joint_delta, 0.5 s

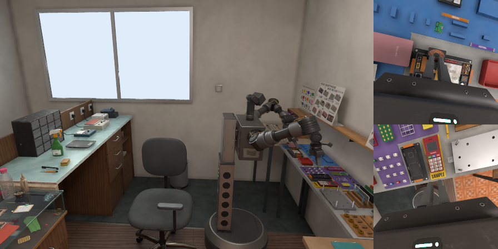R joints 135 43 -124 128 -67 10 -10, 476 -299 1014, 25 0 -97, 0 -100 -1, 13. L joints 114 41 -123 122 -60 -23 -14, 554 280 909, 50 -1 -87, -1 -100 0, 10. Torso joints 663. Base. Camera -318 -1877 1754, -7 96 -29, 100 7 0

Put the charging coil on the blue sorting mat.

R500500500500500500500500 L459549500284586588256496 B500500500
